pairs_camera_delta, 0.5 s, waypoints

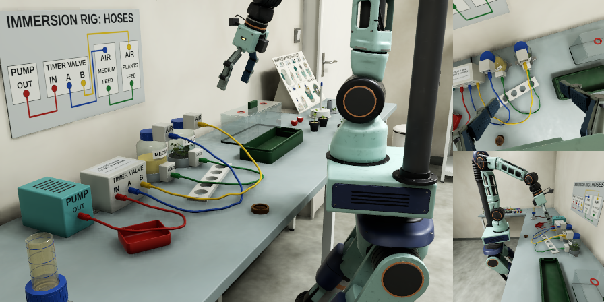R 20 -198 1405, -33 83 45, 48 -26 84, 138. Base. Camera 495, -1 -96 -29

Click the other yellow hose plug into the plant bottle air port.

position x=+9 y=-7 z=-7 rotation rx=+0.2 ry=+0.3 rz=+0.1 grip=+1 | base forward=+0 left=+0 turn_left=+0.0
